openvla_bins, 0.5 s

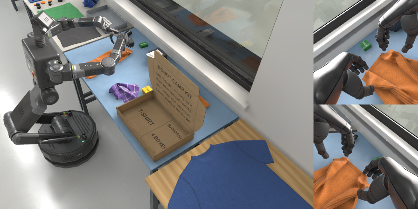R -254 -469 2203, -17 54 83, 43 -71 55, 43, tips 15 18 124, 21 76 125, 4 76 125, -12 76 122, -28 78 109. L -337 -534 2264, 14 78 61, -93 31 -18, 44, tips 15 -17 124, 21 -76 125, 4 -76 126, -13 -76 122, -28 -78 109. Base. Camera 1385, 1 -68 -74

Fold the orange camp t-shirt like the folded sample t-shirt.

141 127 153 117 126 133 115 128 128 128 128 128 128 128 128 128 128 128 128 128 128 128 145 134 144 124 119 134 117 128 128 128 128 128 128 128 128 128 128 128 128 128 128 128 128 128 128
